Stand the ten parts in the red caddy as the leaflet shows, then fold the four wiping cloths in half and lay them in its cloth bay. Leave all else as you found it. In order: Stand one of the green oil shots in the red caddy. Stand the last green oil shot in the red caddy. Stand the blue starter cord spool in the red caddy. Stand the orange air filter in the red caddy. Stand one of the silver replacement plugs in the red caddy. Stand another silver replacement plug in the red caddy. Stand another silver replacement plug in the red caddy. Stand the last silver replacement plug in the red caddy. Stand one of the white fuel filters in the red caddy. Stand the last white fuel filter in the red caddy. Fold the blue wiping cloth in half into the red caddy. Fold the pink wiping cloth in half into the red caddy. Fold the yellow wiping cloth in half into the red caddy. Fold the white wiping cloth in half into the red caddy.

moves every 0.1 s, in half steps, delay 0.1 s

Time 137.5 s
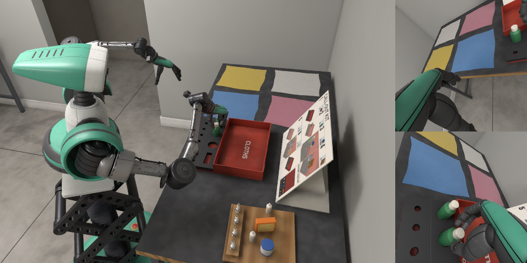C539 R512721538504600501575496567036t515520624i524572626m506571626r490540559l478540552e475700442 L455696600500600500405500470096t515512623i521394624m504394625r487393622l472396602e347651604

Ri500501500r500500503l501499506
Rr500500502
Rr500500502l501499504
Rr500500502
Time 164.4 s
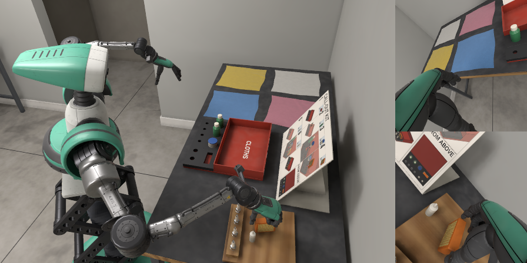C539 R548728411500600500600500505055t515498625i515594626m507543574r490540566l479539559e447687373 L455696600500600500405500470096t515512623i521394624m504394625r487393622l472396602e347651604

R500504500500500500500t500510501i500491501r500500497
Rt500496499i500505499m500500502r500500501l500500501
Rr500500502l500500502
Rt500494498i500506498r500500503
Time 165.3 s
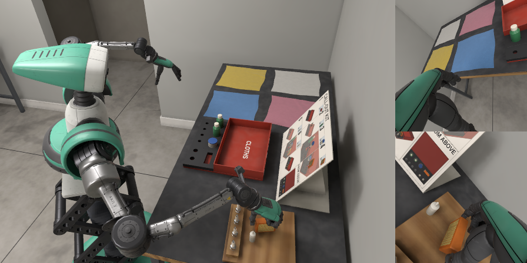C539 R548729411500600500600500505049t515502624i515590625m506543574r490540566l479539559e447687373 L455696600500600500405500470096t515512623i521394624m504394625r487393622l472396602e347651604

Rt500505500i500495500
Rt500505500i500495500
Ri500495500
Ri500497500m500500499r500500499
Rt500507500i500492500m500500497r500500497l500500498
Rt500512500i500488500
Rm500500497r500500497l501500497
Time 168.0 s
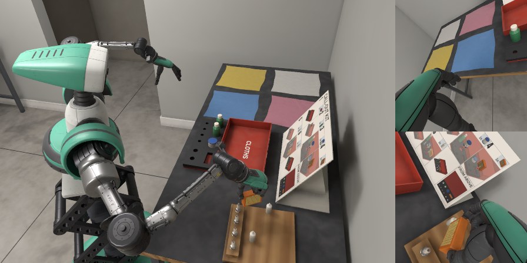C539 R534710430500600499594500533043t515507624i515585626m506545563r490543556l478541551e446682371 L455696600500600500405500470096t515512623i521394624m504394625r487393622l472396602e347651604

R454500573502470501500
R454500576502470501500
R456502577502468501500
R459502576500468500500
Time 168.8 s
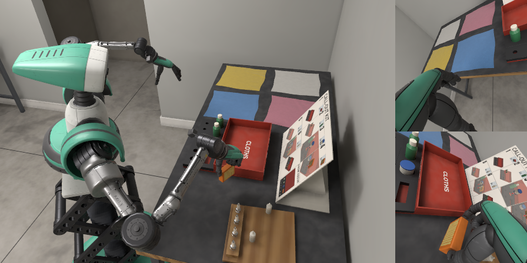C539 R516711462500600499569500572043t515507624i515585626m506545563r490543556l478541551e455692381 L455696600500600500405500470096t515512623i521394624m504394625r487393622l472396602e347651604

R465502581500470500500
R464502582500468500500
R465502581502468501500
R467502582502470501500
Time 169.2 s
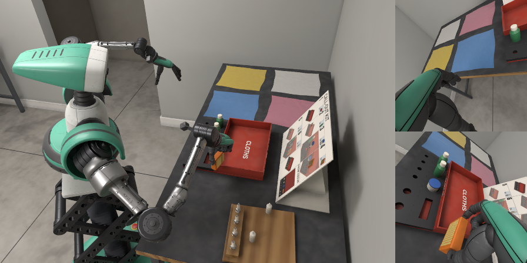C539 R509712480500600500551500586043t515507624i515585626m506545563r490543556l478541551e463698392 L455696600500600500405500470096t515512623i521394624m504394625r487393622l472396602e347651604

R467502579500470500500
R470510571501472498500
R475524560503476500500
R485538536502486501500
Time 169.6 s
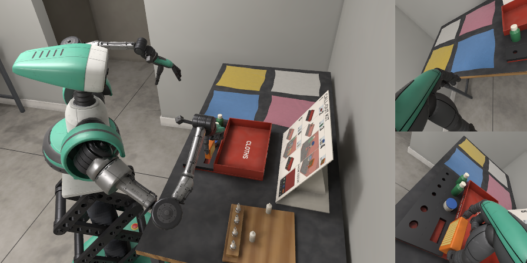C539 R502713496500600500532500595043t515507624i515585626m506545563r490543556l478541551e468702403 L455696600500600500405500470096t515512623i521394624m504394625r487393622l472396602e347651604

R492548514
R498540503
R500526500
R501510498
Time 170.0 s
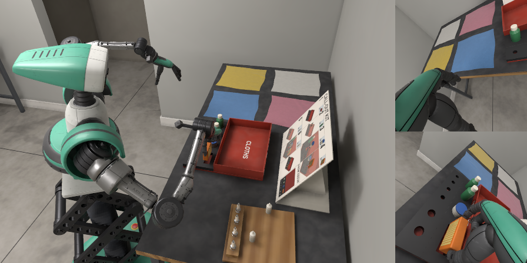C539 R501722499499600500528500596043t515507624i515585626m506545563r490543556l478541551e466705404 L455696600500600500405500470096t515512623i521394624m504394625r487393622l472396602e347651604

hold
hold
R500500500
R501504498501500498500
R501508498502500497500
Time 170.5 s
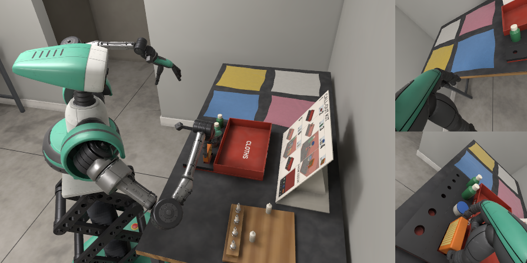C539 R501723499500600500528500596043t515507624i515585626m506545563r490543556l478541551e466706403 L455696600500600500405500470096t515512623i521394624m504394625r487393622l472396602e347651604

R501506498
hold
R500502500
R500506500
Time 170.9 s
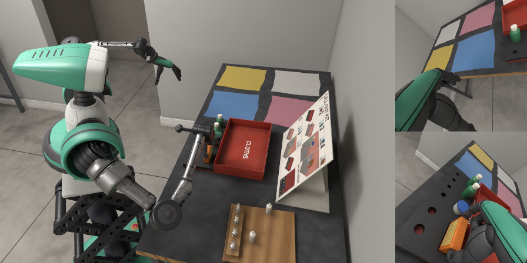C539 R501724499501600501528499596043t515507624i515585626m506545563r490543556l478541551e465706403 L455696600500600500405500470096t515512623i521394624m504394625r487393622l472396602e347651604

R500508500
R500508500
R500508500
R500508500
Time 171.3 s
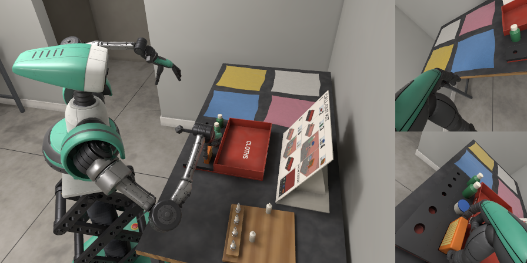C539 R501726499501600501528499596043t515507624i515585626m506545563r490543556l478541551e464706402 L455696600500600500405500470096t515512623i521394624m504394625r487393622l472396602e347651604

R498506499
R498506499
R500508500
R500508500
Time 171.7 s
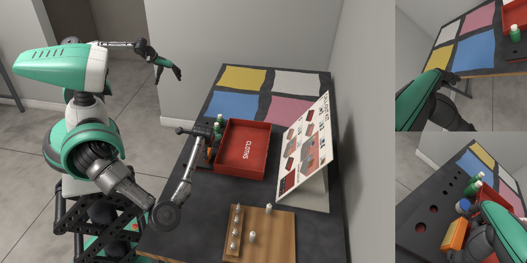C539 R501728499501600501528499596043t515507624i515585626m506545563r490543556l478541551e464707402 L455696600500600500405500470096t515512623i521394624m504394625r487393622l472396602e347651604

R500508500
R500508500
hold
R500498500
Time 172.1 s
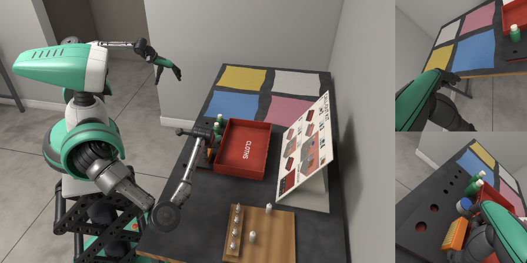C539 R501729499501600501528498596043t515507624i515585626m506545563r490543556l478541551e464707402 L455696600500600500405500470096t515512623i521394624m504394625r487393622l472396602e347651604

hold
R500500500
hold
hold
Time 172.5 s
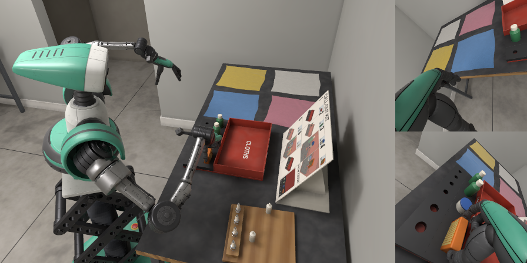C539 R501729499501600501528499596043t515508624i515586626m506545563r490543556l478541551e464707402 L455696600500600500405500470096t515512623i521394624m504394625r487393622l472396602e347651604

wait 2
Rt501509500i500491499
Rt500503500i500497500
Rt500499500i500501500
Rt500499500i500501500
Rt500498500i500502500
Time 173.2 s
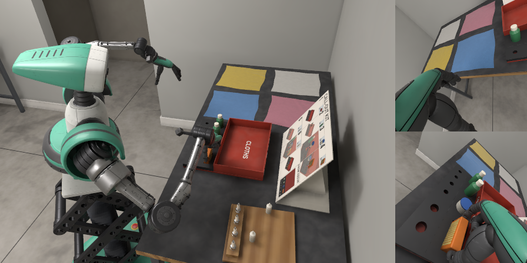C539 R501729499501600501528499596046t515505624i515588625m506545563r490543556l478541551e464707402 L455696600500600500405500470096t515512623i521394624m504394625r487393622l472396602e347651604

Rt500498500i500502500
Rt500494500i500506500m500500502r500499501l500499501
Rt500492500i500507500m500499506r500499502l501498503
Rm500498507r500498506l500498505
Ri500503500m500499507r500499504
Rm500500506r500498506
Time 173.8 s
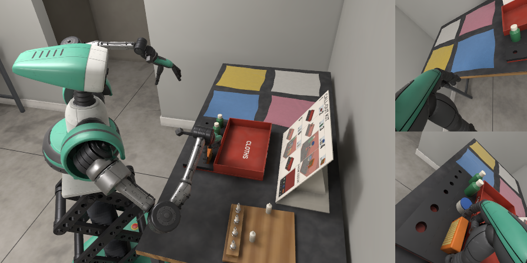C539 R501729499501600501528499596056t515498624i515595625m506543569r490541560l478539555e464707402 L455696600500600500405500470096t515512623i521394624m504394625r487393622l472396602e347651604

Rr500499505l501500502
hold
Rm500500501l501500502
Rr500500501l500500502
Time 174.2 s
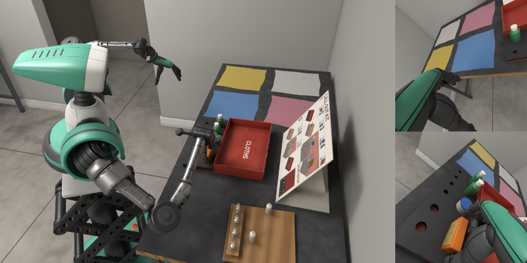C539 R501729499501600501528499596057t515497624i515596625m506543574r490540566l479539558e464707402 L455696600500600500405500470096t515512623i521394624m504394625r487393622l472396602e347651604

R500498500
R500492500
R500482500
R500466500
R500452497500502500500t500504500i500498500
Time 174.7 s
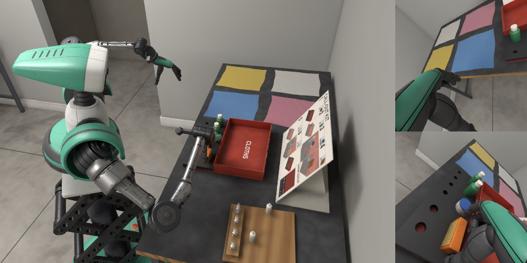C539 R501726499501600501528499596057t515497624i515596625m506543574r490540566l478539559e465706403 L455696600500600500405500470096t515512623i521394624m504394625r487393622l472396602e347651604

R502444487500506500500t500510500i500492500
R505444469500512500500t500513500i500489500
R509464445500520500500t500513500i500489500
R513482426500528500500t500512500i500489500
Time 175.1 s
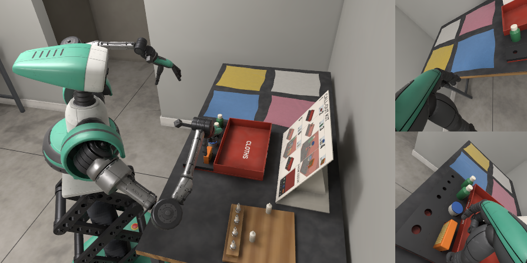C539 R502715495501600501534498594042t515508624i515587626m506543574r490540566l478539559e465702399 L455696600500600500405500470096t515512623i521394624m504394625r487393622l472396602e347651604

R512494416499532502500t500511500i500489500
R514496414499532502500t500510500i500488500
R514496417499532502500t500499500i500498500
R514496417499532502500t500504499i501494499m500500499r500500499l500500499
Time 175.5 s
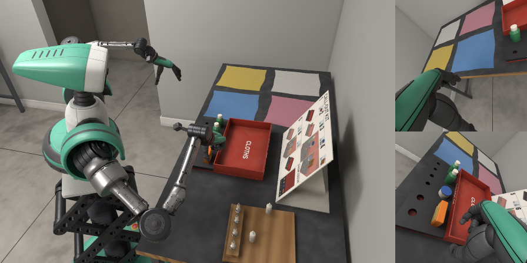C539 R505714477501600501554499584022t515521624i515573626m506543574r490540566l478539559e456696384 L455696600500600500405500470096t515512623i521394624m504394625r487393622l472396602e347651604

R514496414499532502500t500501500i500496500m500500501r499500500l500500501
R514496414500532500500t500503500i500496500r500500501
R514496414498534499500t500499500i500501500m500500501r500500501
R512496416497532500500t500504500i500495499m500500499r500500499l501500499
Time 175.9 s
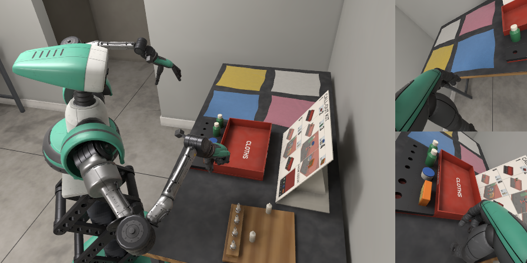C539 R507713459501600501573499569020t515522624i515570626m506543575r490540566l478539560e444682370 L455696600500600500405500470096t515512623i521394624m504394625r487393622l472396602e347651604

R512496420499530502500t500501500i500499500m500501500r500500499l501500500e440334463 Le500500500
R512496423500528500500t500502500i500498500e442334486
R515494415498530499500i500502500e439372496
R514496410500528500500
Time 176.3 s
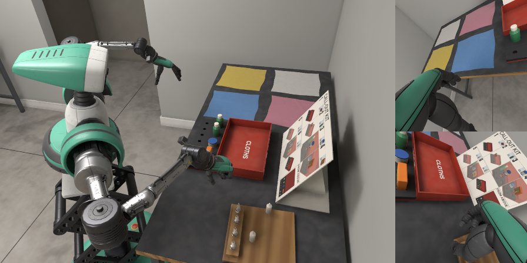C539 R510713442500600500586500551018t515523624i515569625m506544574r490540566l479539560e432651366 L455696600500600500405500470096t515512623i521394624m504394625r487393622l472396602e347651604

R515498405500528500500
R512500406500528500500m500499500
R513500409498526499500
R513500409498526499500
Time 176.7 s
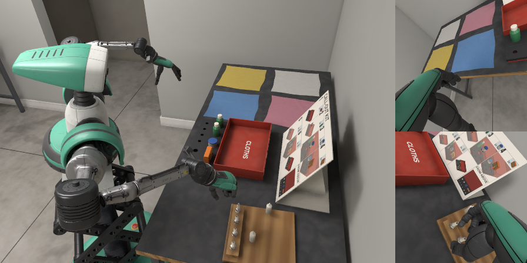C539 R512712423500600501595500533018t515524624i515570625m506544575r490540566l479539560e422640367 L455696600500600500405500470096t515512623i521394624m504394625r487393622l472396602e347651604

R513502409499526502500
R511502410499526502500
R512506413498528499500
R512514420498528499500
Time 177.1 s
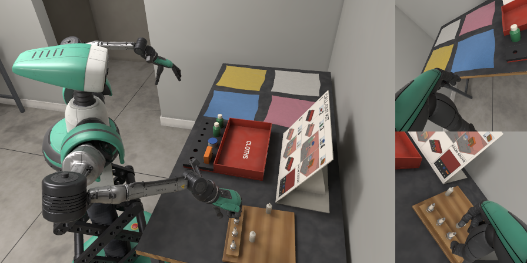C539 R515713404500600500599500514018t515524624i515570625m506543575r490540566l479539560e417636368 L455696600500600500405500470096t515512623i521394624m504394625r487393622l472396602e347651604

R511528442500518500500
R510540465
R507536483
R505524493
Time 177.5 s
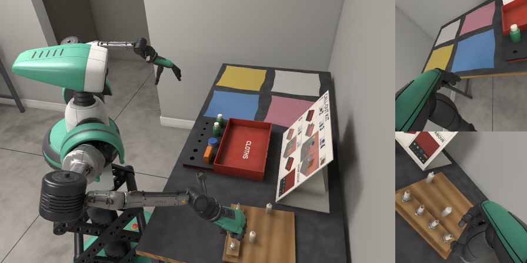C539 R517719393500600501600500503018t515524624i515570625m506543575r490540566l479539560e419638368 L455696600500600500405500470096t515512623i521394624m504394625r487393622l472396602e347651604

R502512501
hold
hold
hold
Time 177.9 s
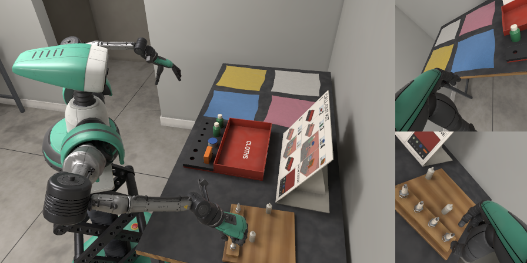C539 R518722392500600500600500503018t515524624i515570625m506543575r490540566l479539560e420638367 L455696600500600500405500470096t515512623i521394624m504394625r487393622l472396602e347651604

R501502498t500501500
R501506498t500504500i500497500
R500512500499502502500
R502516501i500497500
R502520501
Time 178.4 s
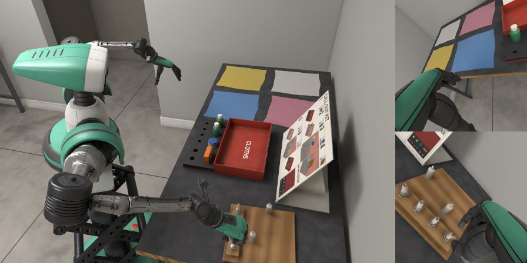C539 R518724392500600500600500502013t515527624i516567625m506543574r490540566l479539560e421639367 L455696600500600500405500470096t515512623i521394624m504394625r487393622l472396602e347651604

R500526500t500506499i500494499m500500498r500500499l500500498
R500524500t500499500i500501500m500501500r500500501l500501500
R500520500t500504499i500496499m500500499r500500499l500500499
R500514500t500498501i500501501m500500501r500500501l500500501
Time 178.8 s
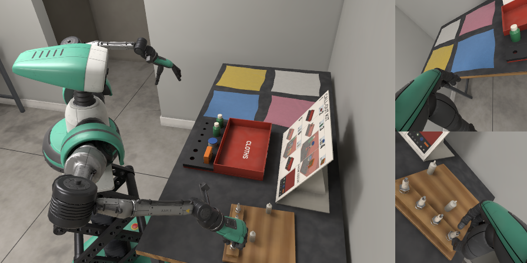C539 R518728392500600500600500503010t515529624i516565625m507543574r490540566l479539559e423641367 L455696600500600500405500470096t515512623i521394624m504394625r487393622l472396602e347651604

R500508500t500503500i500497500r500500499
R500502500t500508498i501492498m500500497r500501498l500500498
Rt500498500i500501500m500501500r500500501l501500500
Rr500500501l500500501
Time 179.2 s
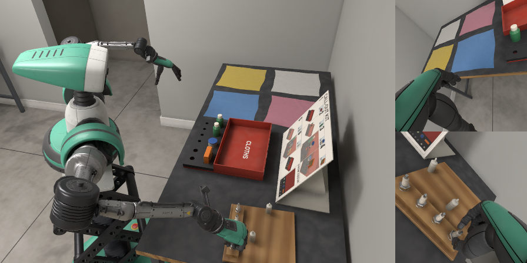C539 R518730392500600500600500503002t515534623i516560624m507543572r490541564l479539558e423642367 L455696600500600500405500470096t515512623i521394624m504394625r487393622l472396602e347651604

Rt500498502i499503502
Rt500502501i500498501
Rt500505500i500496500
Rt500506500i501494500
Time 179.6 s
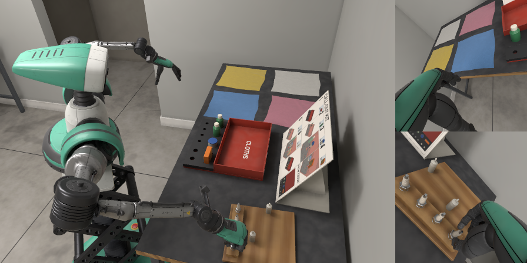C539 R518730392500600500600500503006t515532624i516562626m507544574r490540566l478539560e423642367 L455696600500600500405500470096t515512623i521394624m504394625r487393622l472396602e347651604

Ri500494500
Rt499504500i500494500
Rt500505500i501494500
Rt500504499i501495499
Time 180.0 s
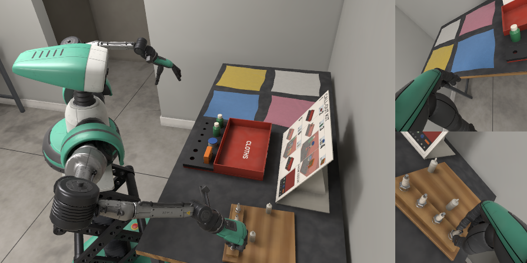C539 R518730392500600500600500503000t515536625i516557626m507544574r490540566l478539560e423642367 L455696600500600500405500470096t515512623i521394624m504394625r487393622l472396602e347651604

Rt501509497i501491496m500499498r500500498l501500498
Rt502514494i502486493m500500497r500500497
Rt502515494i503486494m500500497l501500497
Rt502515495i503485495m500500497r500500497l501500497
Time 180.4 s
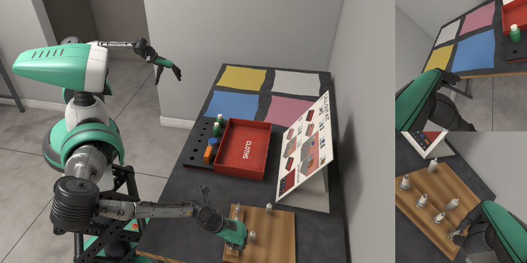C539 R518730392500600500600500503000t515537624i516556625m507544571r490540563l479539558e423642367 L455696600500600500405500470096t515512623i521394624m504394625r487393622l472396602e347651604

Rm500500497r500500497
Rm500500497r500500497l501500498
Rm500500497r500500497l500500498
hold
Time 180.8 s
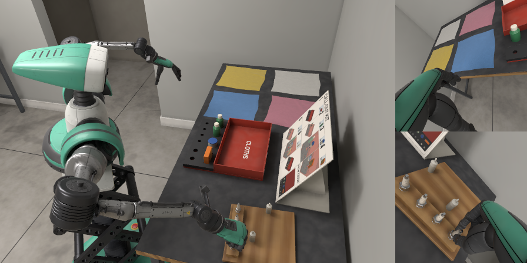C539 R518730392500600500600500503000t515538624i518556626m507544568r490540560l479539555e423642367 L455696600500600500405500470096t515512623i521394624m504394625r487393622l472396602e347651604

Ri501485494m500500497r500501497l500500498
hold
Rm500500497l500501498e493514493
Re488532486
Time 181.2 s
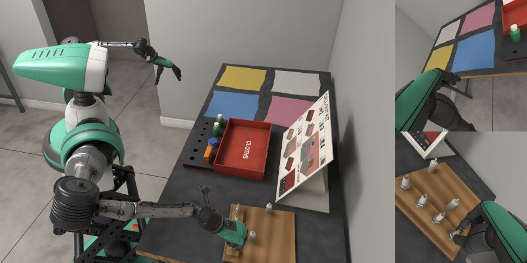C539 R518730392500600500600500502000t515537624i516556626m507544565r490541558l479539553e423643366 L455696600500600500405500470096t515512623i521394624m504394625r487393622l472396602e347651604

Rt503515495m500501498r499501499e484540484
Re486538485
Rl500501499e489536488
R500502500r500501499e488534489
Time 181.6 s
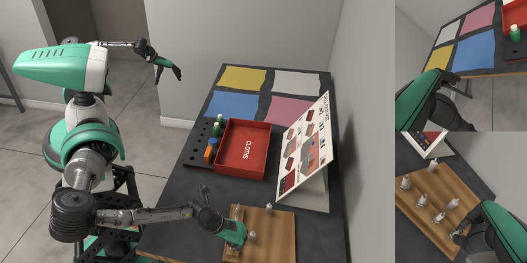C539 R518730392500600500600500502000t516537624i516556626m507545563r490542557l478540552e420651363 L455696600500600500405500470096t515512623i521394624m504394625r487393622l472396602e347651604

Re491534491
Re489534492
Re490532493
Re492530494
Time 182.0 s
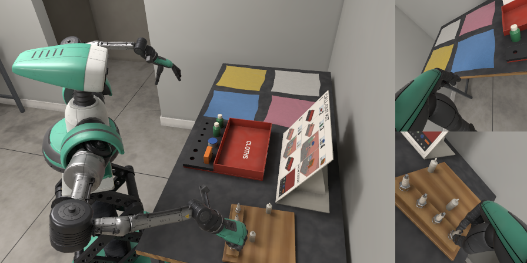C539 R518730392500600500600500502000t516537624i516556626m507545563r490542556l478541551e418658361 L455696600500600500405500470096t515512623i521394624m504394625r487393622l472396602e347651604

R499500502e495526497
Re491530496
Re492532497
R500496500
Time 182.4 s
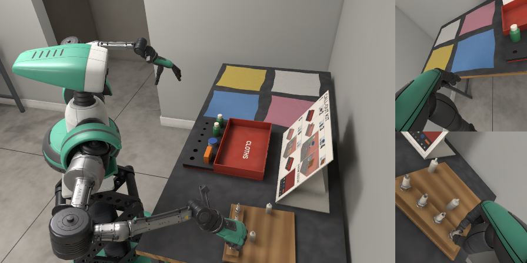C539 R518730392500600500600500502000t516537624i516556626m507545563r490542556l478541551e416664361 L455696600500600500405500470096t515512623i521394624m504394625r487393622l472396602e347651604

R500490500
R498474499
R500456500500498500500e490506498
R498436506
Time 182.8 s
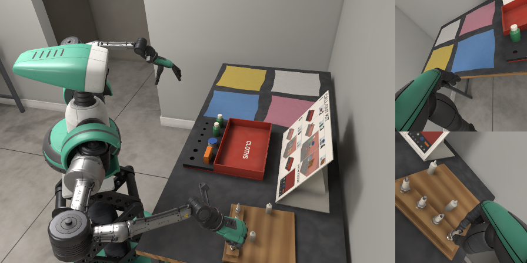C539 R518725392500600500600500503000t516537624i516556626m507545563r490542556l478541551e415665361 L455696600500600500405500470096t515512623i521394624m504394625r487393622l472396602e347651604

R496424517
R489436541500498500500
R484460572500494500500
R480484591499492502500
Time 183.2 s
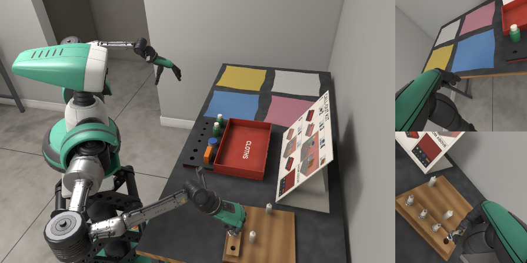C539 R516712401501600500600499505000t516537624i516556626m507545563r490542556l478541551e416665361 L455696600500600500405500470096t515512623i521394624m504394625r487393622l472396602e347651604

R477494599500490500500
R477496599500492500500
R476494598502492501500
R476496598502492501500
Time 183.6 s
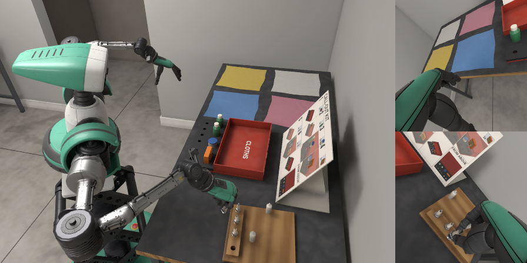C539 R510711424500600500599500512000t516537624i516556626m507545563r490542556l478541551e423665362 L455696600500600500405500470096t515512623i521394624m504394625r487393622l472396602e347651604

R477496599500492500500
R480496598500490500500
R482496599500490500500
R482496599502492501500
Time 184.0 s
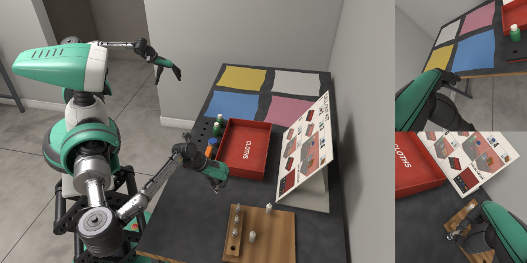C539 R507710443500600500598500518000t516537624i516556626m507545563r490542556l478541551e437667366 L455696600500600500405500470096t515512623i521394624m504394625r487393622l472396602e347651604

R483496601500494500500
R486498600e590508553
R489498600
R492496599500502500500
